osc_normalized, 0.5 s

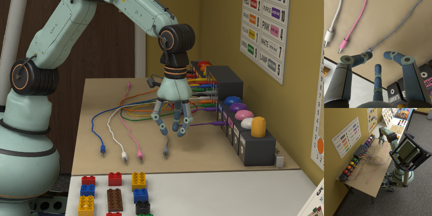R 259 -461 801, -1 1 -100, 99 -15 -1, 32, tips 0 -24 147, 21 12 147, -21 12 147. Base. Camera -372 -1710 1292, 41 86 -29, 90 -43 1

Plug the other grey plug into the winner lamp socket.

[-0.078, -0.097, -0.027, 0.008, 0.038, -0.137, 0.56, 0.000, 0.000, 0.000, 0.000, 0.000, 0.000, 0.000, 0.000, 0.000, 0.000, 0.000, 0.000]
